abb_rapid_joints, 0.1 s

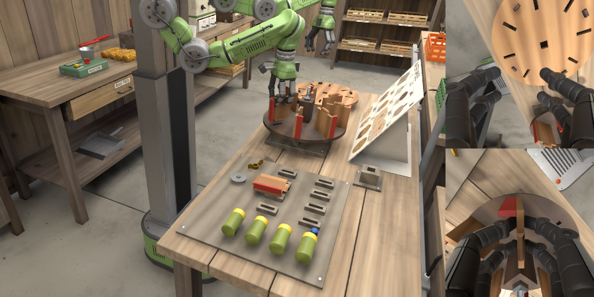R joints -25 -18 44 90 114 155 4, 392 -50 961, -1 0 -100, -71 70 0, 1, tips 18 -8 146, 18 9 146, -18 9 146, -18 -8 146. L joints 40 -12 76 45 115 158 -127, 401 443 1026, -5 -13 -99, 94 -34 0, 50, tips 18 33 147, 18 -33 147, -18 -33 147, -18 33 147. Torso joints 826. Base. Camera 680 -1100 1414, -37 77 -52, 90 44 1
T_ROB_R: MoveAbsJ [-25.3,-18.1,43.6,89.6,114.1,154.7,3.9], vmax, fine, tool0;
T_ROB_R: g_MoveTo 0.9;
T_ROB_R: Set_thumb [18.3,-7.7,145.5];
T_ROB_R: Set_index [18.4,9.2,146.2];
T_ROB_R: Set_middle [-18.4,9.0,146.2];
T_ROB_R: Set_ring [-18.4,-8.0,146.0];
T_ROB_L: MoveAbsJ [39.8,-11.8,76.1,45.5,115.3,158.2,-127.3], vmax, fine, tool0;
T_ROB_L: g_MoveTo 49.5;
T_ROB_L: Set_thumb [18.4,33.0,146.8];
T_ROB_L: Set_index [18.4,-32.5,146.7];
T_ROB_L: Set_middle [-18.4,-33.4,146.8];
T_ROB_L: Set_ring [-18.4,33.2,147.0];
Set_torso [826.3];
Set_base [0.0,0.0,0.0];

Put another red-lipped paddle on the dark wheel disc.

T_ROB_R: MoveAbsJ [-24.0,-16.8,41.5,89.3,116.7,153.8,4.2], vmax, fine, tool0;
T_ROB_R: g_MoveTo 0.5;
T_ROB_R: Set_thumb [18.3,-7.8,145.6];
T_ROB_R: Set_index [18.4,9.6,146.7];
T_ROB_R: Set_middle [-18.4,9.7,146.8];
T_ROB_R: Set_ring [-18.4,-8.9,146.8];
T_ROB_L: g_MoveTo 50.2;
T_ROB_L: Set_thumb [18.4,33.1,146.7];
T_ROB_L: Set_middle [-18.4,-33.5,146.6];
T_ROB_L: Set_ring [-18.4,32.7,146.7];
Set_base [0.0,0.1,0.0];
